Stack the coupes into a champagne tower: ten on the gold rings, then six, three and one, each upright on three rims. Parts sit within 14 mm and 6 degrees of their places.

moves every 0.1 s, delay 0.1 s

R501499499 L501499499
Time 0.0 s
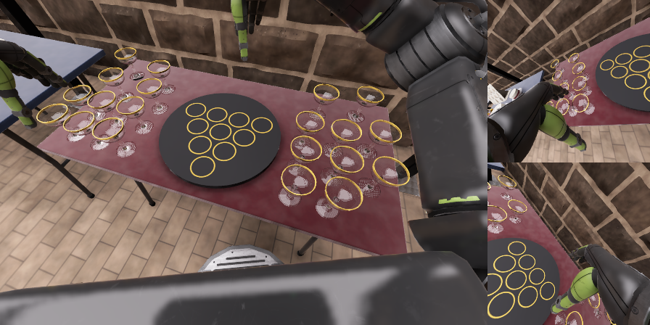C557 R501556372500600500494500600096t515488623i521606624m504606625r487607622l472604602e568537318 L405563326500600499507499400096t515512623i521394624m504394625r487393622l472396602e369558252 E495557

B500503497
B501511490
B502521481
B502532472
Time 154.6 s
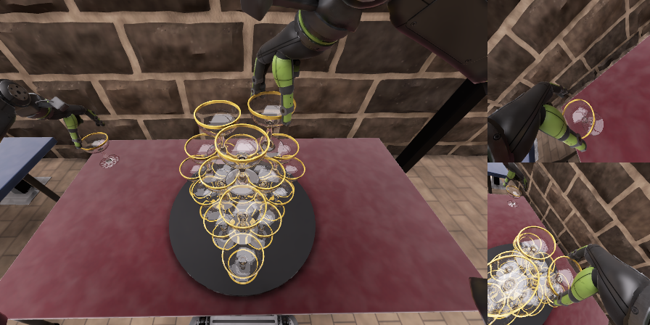C548 R514548331500600500458500591084t515499626i524600626m506596626r490543556l478542551e595530299 L368607379500600500491500400096t515512623i524395624m506394626r490460566l479461559e383564282 E500548

R496508497501500502500 L499514497
R498507497501500502500 L500513498501499500500
R500505498 L501510498
R501503499 L501505498
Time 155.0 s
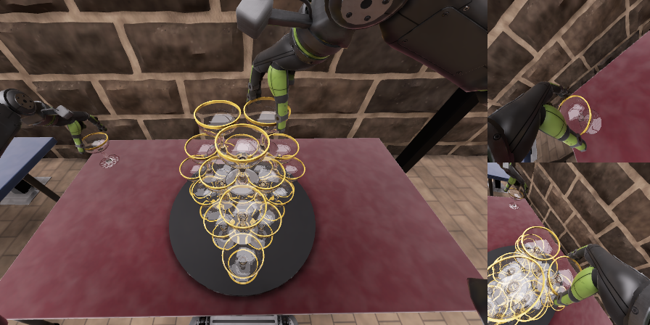C548 R512552330498600502457498590084t515499626i524600626m506596626r490543556l478542551e595532300 L368613378500600500492500400096t515512623i524395624m506394626r490460566l479461559e382567281 E500548

hold
hold
hold
Rt500507501i499498501m500498500
Rt500499500i500501500m500499500
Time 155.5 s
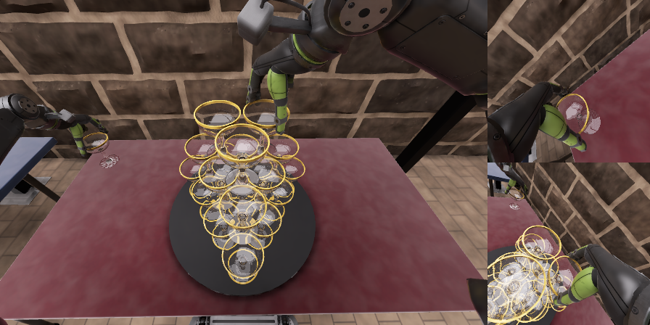C548 R512553330497600502457497590084t515499626i524600626m506596626r490543556l478542551e596533300 L368615378500600500492500400096t515512623i524395624m506394626r490460566l479461559e382568281 E500548

Rt500498500i500502500m500502500
R501500499t500496499m500504500
Rt500497499m500505500
hold
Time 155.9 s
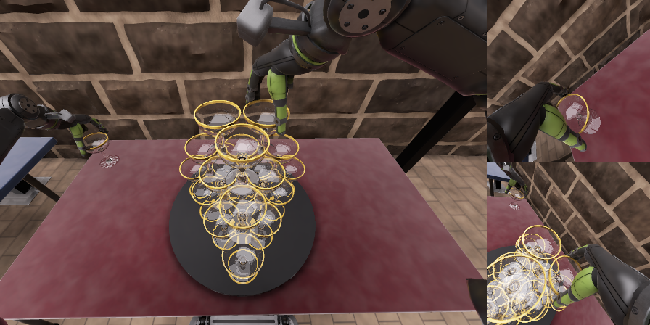C548 R512553330498600501457498590089t514496625i524602626m506599626r490543556l478542551e596533300 L368615378500600500492500400096t515512623i524395624m506394626r490460566l479461559e382568281 E500548

Rt500497499i500501500m500506500r500499502l500499501
Rt501496499i500502499r500497503l500498504
Rt501495499i500503499r500498506l501497504
Rm500502499r500499504l501498505
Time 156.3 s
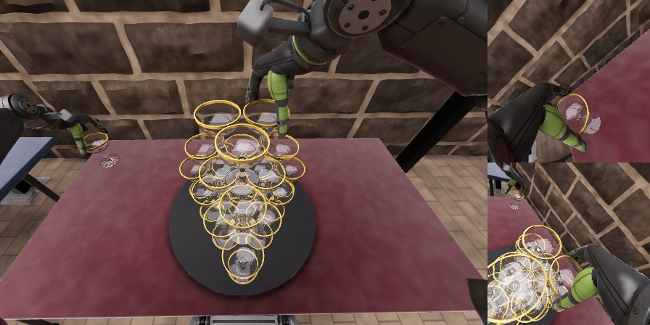C548 R512553330497600502457497590096t515492624i524602625m506605626r490541558l478541553e596533300 L368615378500600500492500400096t515512623i524395624m506394626r490460566l479461559e382568281 E500548

Ri500504499r500500503l500500503
Rr500500502l500500503
Rt500499500r500500502
Rr500500502
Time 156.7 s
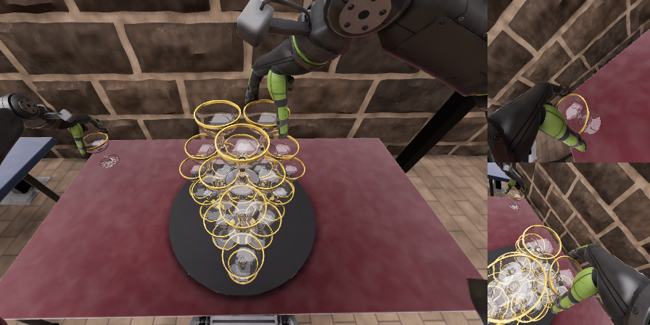C548 R512553330497600502457497590096t515488623i524605624m506606625r490541563l478539558e596533300 L368615378500600500492500400096t515512623i524395624m506394626r490460566l479461559e382568281 E500548

Rr500500502l501500502
Rr500500502
hold
Rr500500501
hold
Lt500489502i500512501m500512500
hold
Lt500488501i500512500m500511500
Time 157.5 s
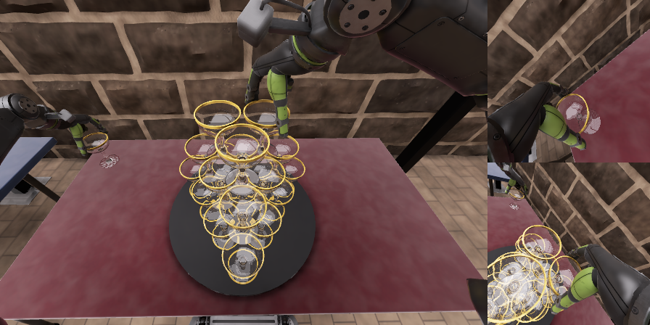C548 R512553330497600502457497590096t515488623i524606624m506606625r490541566l479539560e596533300 L368615378500600500492500400091t515507624i524402626m506400626r490460566l479461559e382568281 E500548

Lt500501500i500496500
Lt500498501i499500501m500501500
L501498499t500492502i499504501m500503500r500500498l500499498
Lt500484502i499509501m500505500r500500497l501500497
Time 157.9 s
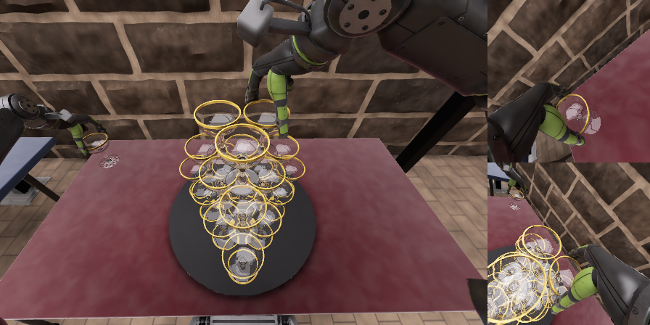C548 R512553330497600502457497590096t515488623i524606624m506606625r490541566l479539560e596533300 L368615378500600500492500400085t515504625i524403626m506404626r490460566l479461559e382568281 E500548

Li500507500m500506499
Lm500507499r500500497l501500497
Lm500507500r500500497
R501497499 L501492499t500488501i500507501l500500498e499494501
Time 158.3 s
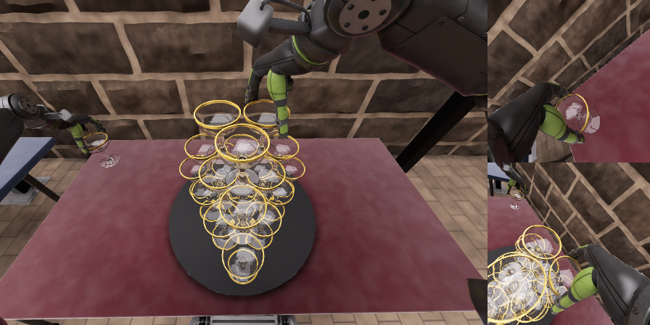C548 R512553330497600502457497590096t515488623i524606624m506606625r490541566l479539560e596533300 L368615378500600500492500400081t515502625i524405625m506404625r491460562l479461556e382568281 E500548

R501493499 L501481499500501500500r500500497l500500498
R501487498 L504466497
R501483498 L510455495500502500500r500499497l500499498
R503483498 L517450492
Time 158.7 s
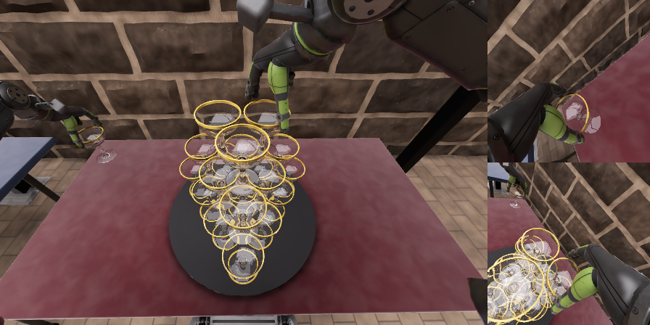C548 R512549330497600502457497590096t515488623i524606624m506606625r490541566l479539560e595532300 L369606378500600500491500400081t515502625i524406626m506405625r491460559l479461553e381564280 E500548

R506483499500501500500 L524450489500503500500
R511487499 L531454486500503500500r499499499l500499499
R515491499 L536460485500503500500
R520496500500501499500 L540464483500503500500
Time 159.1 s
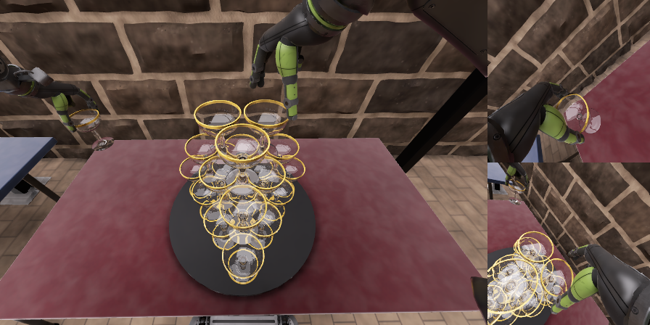C548 R515543330498600501457498590096t515488623i524606624m506606625r490541566l479539560e595529299 L380586373500600500487500401081t515502625i524406626m506405625r490459557l479460552e378558277 E500548

R523500500e517503490 L542466482500503500500r500499499l500499499e496489494
R526503499500501500500 L543467481499503500500e498488497
R528504499 L543468481499503499500
R529504499500501500500 L543469482500504499500
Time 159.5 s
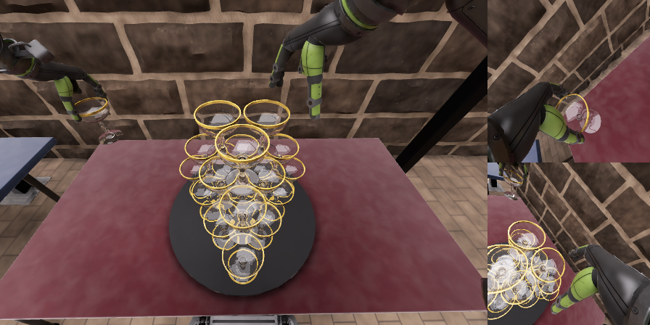C548 R525544330498600501459498591096t515488623i524606624m506606625r490541566l479539560e602531294 L398571365499600500482500402081t515502625i524406626m506405625r490458556l478458551e376554274 E500548

R528504499 L543469482500504500500
R528505499500501499500 L543469482500503500500
R528505500 L543469482499503500500
R528504500500501500500 L543468481499504499500
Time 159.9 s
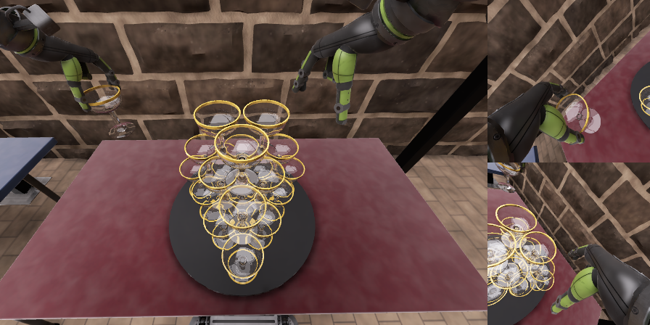C548 R537547330499600502460498592096t515488623i524606624m506606625r490541566l479539560e611535288 L416559357499600500478500403081t515502625i524406626m506405625r490458556l478458551e378550277 E500548

R528504499 L544468481500504499500
R528504499500501500500 L543469481500504500500e514482516
R528505499500502500500 L542469481500504500500e516479516
R528505499 L542469481500503500500e519480518
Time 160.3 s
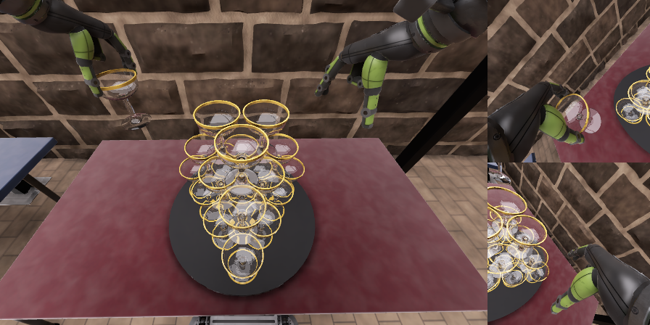C548 R549549330499600501462498592096t515488623i524606624m506606625r490541566l479539560e618540281 L435545349500600500472500404081t515502625i524406626m506405625r490458556l478458551e383544284 E500548

R527505499500501499500 L542470481499503500500e522477518
R527507500499501499500 L542470482499504500500
R526508500499501500500 L542469482500504499500e524473513
R525509500500501500500 L542469481500503499500e523468507
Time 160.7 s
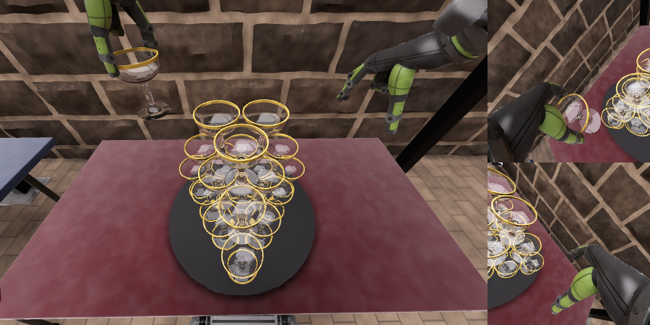C548 R561552330499600500463499593096t515488623i524606624m506606625r490541566l479539560e624544272 L454532341499600500467500406081t515502625i524406626m506405625r490458556l478458551e392534291 E500548

R524511499 L542469481500503500500e525464503
R524512498500501499500 L542469481500503500500e527464501
R523514499 L542470481500503499500e530467501
R520516500500501500500 L543474480500503499500e529468498
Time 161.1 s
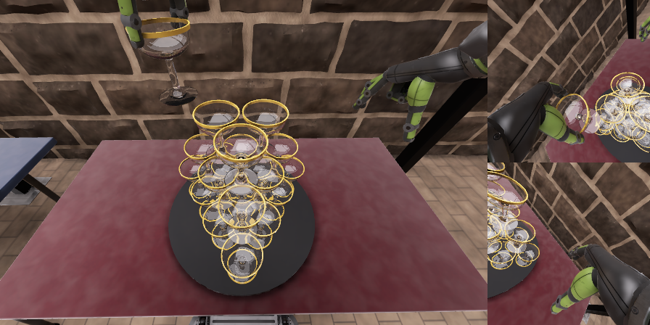C548 R572557330500600500464499593096t515488623i524606624m506606625r490541566l479539560e628547264 L472518333500600500463500407081t515502625i524406626m506405625r490458556l478458551e403518293 E500548

R517517500500501500500 L544482480500503500500e530472498
R514515499 L542493481500503500500e527482501
R510513499500501500500 L538509482
R506510499 L529517486500501499500
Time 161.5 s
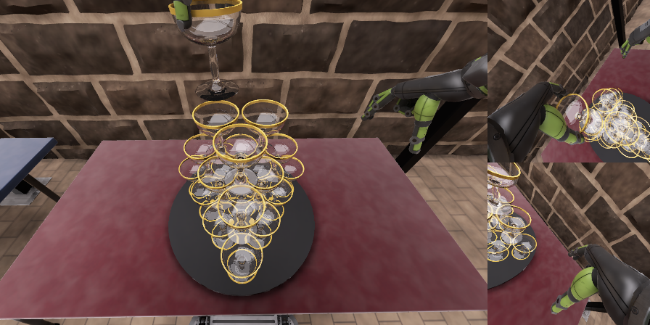C548 R580565331499600500465500594096t515488623i524606624m506606625r490541566l479539560e631550256 L492514325499600500459499409081t515502625i524406626m506405625r490458556l478458551e416507293 E500548

R504507499 L517519491500501499500
R502504500 L508513495
L503505497500501500500
L500500498
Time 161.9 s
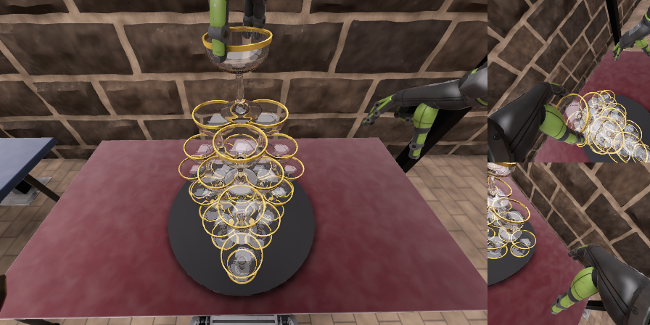C548 R582568331499600500466500594096t515488623i524606624m506606625r490541566l479539560e632551253 L499521322500600500458500409081t515502625i524406626m506405625r490458556l478458551e420508295 E500548

Lt501488501i499507501r500499500
hold
hold
hold
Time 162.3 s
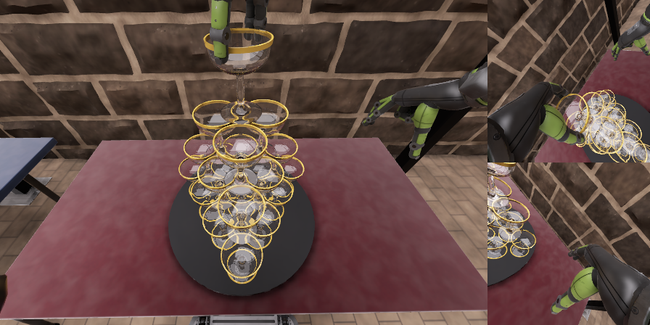C548 R582568331499600500466500594096t515488623i524606624m506606625r490541566l479539560e632551253 L499521322500600500457499410081t516502625i523406626m506405626r490457556l478458551e420508296 E500548

R497498498 L497499499
L496499499
hold
hold
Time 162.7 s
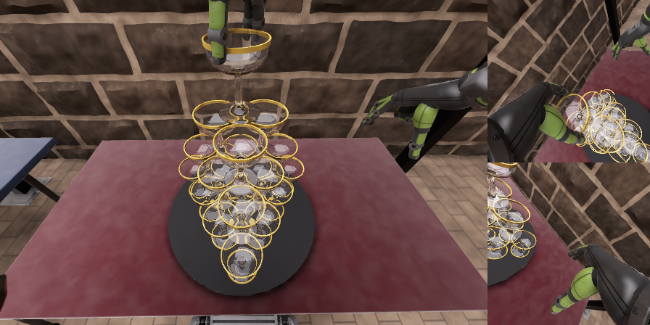C548 R581568331499600500466500594096t515488623i524606624m506606625r490541566l479539560e632551253 L499521322500600500457499410081t516502625i523406626m506405626r490457556l478458551e420508296 E500548

hold
L500503501
L501507502501499500500
L501509502
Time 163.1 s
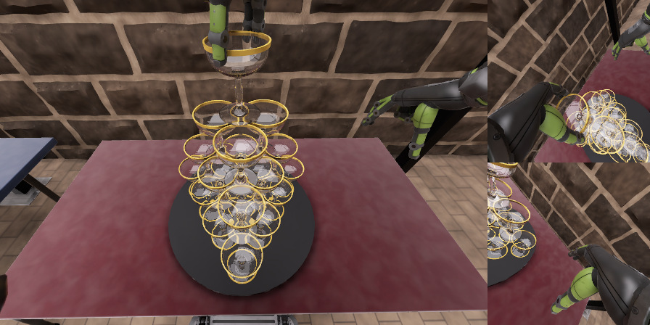C548 R581568331499600500466500594096t515488623i524606624m506606625r490541566l479539560e632551253 L499522322500600500458499409081t516502625i523406626m506405626r490457556l478458551e420508296 E500548

L500508501500500501500
L499506500500500501500
L499503499
hold
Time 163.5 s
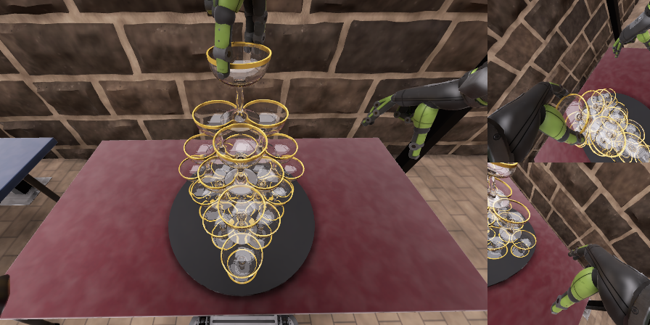C548 R581568331499600500466500594096t515488623i524606624m506606625r490541566l479539560e632551253 L499526323498600500458499409081t516502625i523406626m506405626r490457556l478458551e420510297 E500548

hold
Lt499488502i500507501
hold
Lt499491501i500505500m500505500
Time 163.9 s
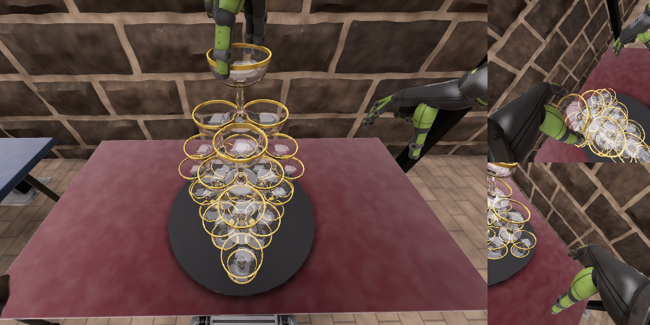C548 R581568331499600500466500594096t515488623i524606624m506606625r490541566l479539560e632551253 L499526323498600500458500409082t516502625i524406626m506405626r490457556l478458551e419510297 E500548

Lt500496500i500501500m500502500
Lt501500500i500499500m500499500
Lt501503500i500496500m500496500
Lt501504500i500495500m500495500
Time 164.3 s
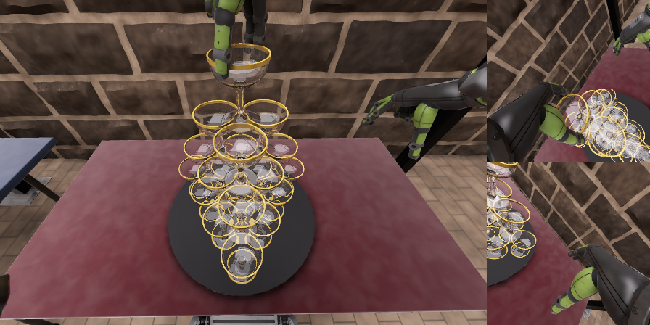C548 R581568331499600500466500594096t515488623i524606624m506606625r490541566l479539560e632551253 L499526323498600500458500409084t516504625i524405626m506404626r490457556l478458551e419510297 E500548

Lt500508498i500491499m500489500r500502503l500501504
Lm500492500r500503504l500501503
Lt499504499r500501505l501502506
Lr500501503l500500503
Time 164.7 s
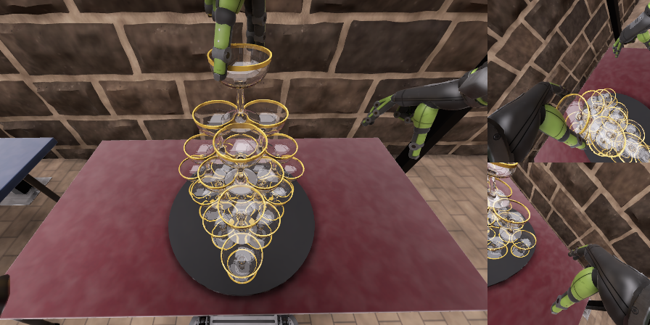C548 R581568331499600500466500594096t515488623i524606624m506606625r490541566l479539560e632551253 L499526323499600500458500409096t516511623i524395625m506394626r490459559l478459554e419510297 E500548

Lt499500500i500499500l500500503
Lr500500502l500500502
Lr500500502
L499498499
L499489499r500500502l500500501
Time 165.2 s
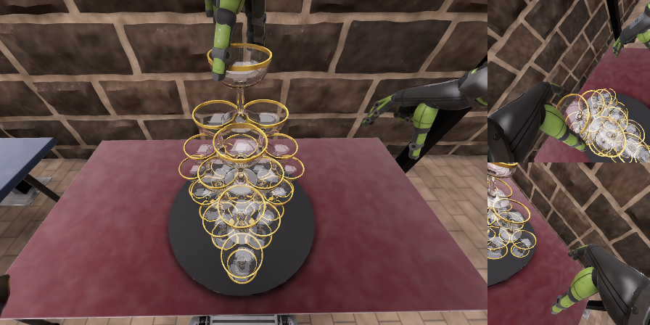C548 R581568331499600500466500594096t515488623i524606624m506606625r490541566l479539560e632551253 L499526323498600500458500409096t515512623i524395625m506394626r490459563l478460558e419510297 E500548

L497478499r500500502
L490475499
L480478500500499499500r500500502l501501501
L466487502500498499500e478501490
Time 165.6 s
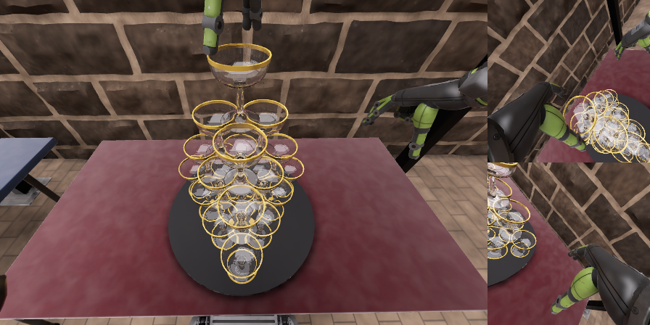C548 R581568331499600500466500594096t515488623i524606624m506606625r490541566l479539560e631551253 L497518323499600500458500409096t515512623i524395625m506394626r490460565l478460559e420507295 E500548

L453496504e467508489
L447502505501498500500
L447504504500498500500
L448505504500498500500
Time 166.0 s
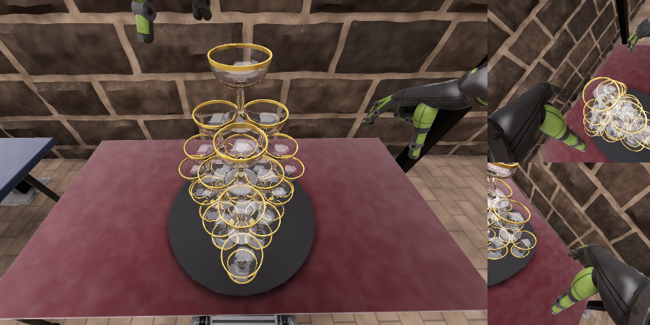C548 R581568331499600500466500594096t515488623i524606624m506606625r490541566l479539560e632551253 L477516325500600501461500408096t515512623i524395625m506394626r490460566l479461560e407511291 E500548

L448505505500498500500
L447507505500498500500
L449509504500498500500e470518480
L453515504500498500500
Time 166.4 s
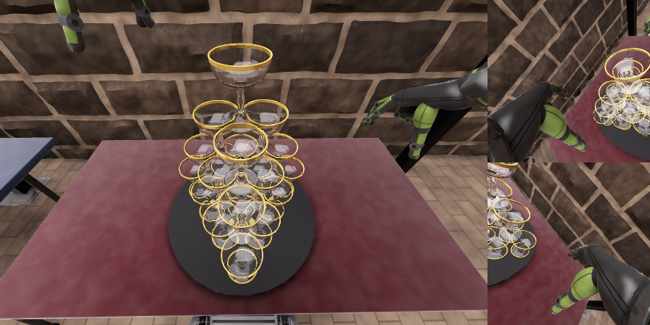C548 R582568331499600500466500594096t515488623i524606624m506606625r490541566l479539560e632551253 L454519328500600500464500407096t515512623i524395625m506394626r490460566l479461560e393520285 E500548

L458519503500498500500
L469518502
L481514501
L492507501
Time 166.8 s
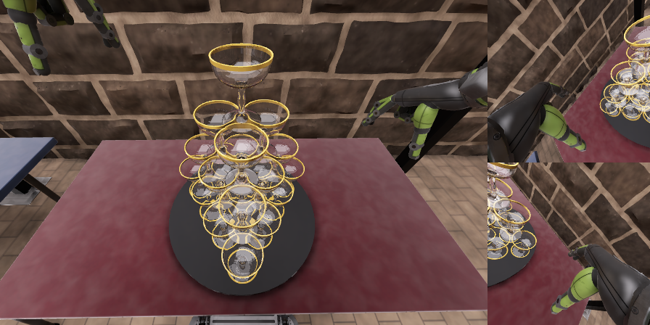C548 R582568331499600500466500594096t515488623i524606624m506606625r490541566l479539560e632551253 L438527330500600500466500406096t515512623i524395625m506394626r490460566l479461560e382529277 E500548

L498502500
hold
hold
hold
hold
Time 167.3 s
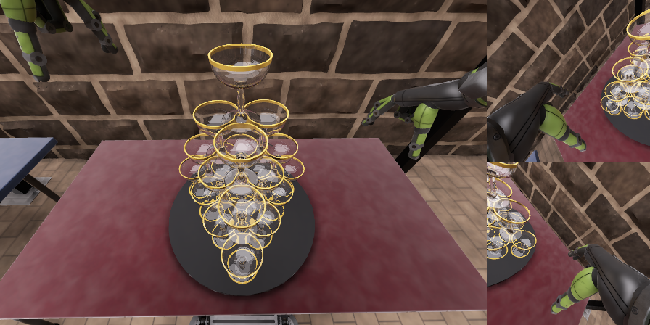C548 R582568331499600500466500594096t515488623i524606624m506606625r490541566l479539560e632551253 L437529330500600500466500406096t515512623i524395625m506394626r490460566l479461560e380531276 E500548

hold
L501499500
hold
hold
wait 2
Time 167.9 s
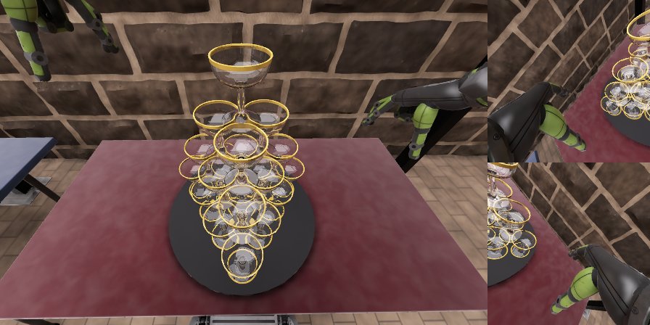C548 R582568331499600500466500594096t515488623i524606624m506606625r490541566l479539560e632551253 L437529330500600500466500406096t515512623i524395625m506394626r490460566l479461560e381531276 E500548

hold
hold
hold
hold
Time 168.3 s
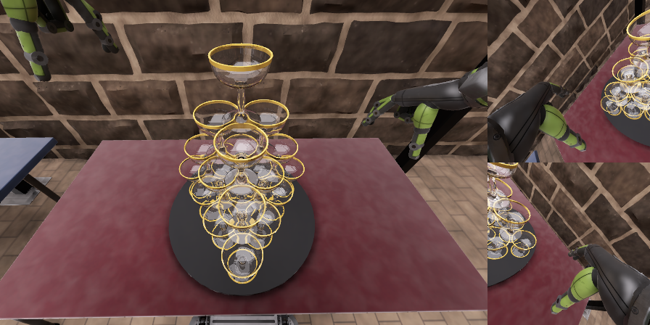C548 R582568331499600500466500594096t515488623i524606624m506606625r490541566l479539560e632551253 L437529330500600500466500406096t515512623i524395625m506394626r490460566l479461560e381531276 E500548

hold
hold
hold
hold
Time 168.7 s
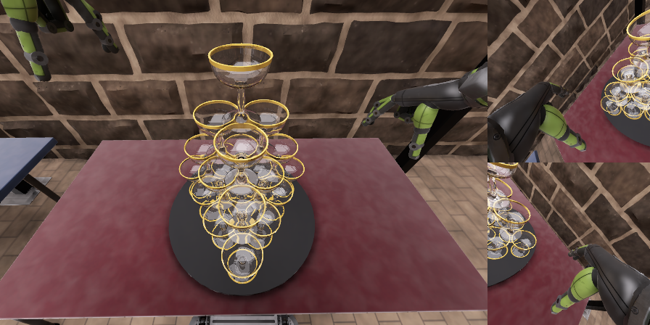C548 R582568331499600500466500594096t515488623i524606624m506606625r490541566l479539560e632551253 L437529330500600500466500406096t515512623i524395625m506394626r490460566l479461560e381531276 E500548

done
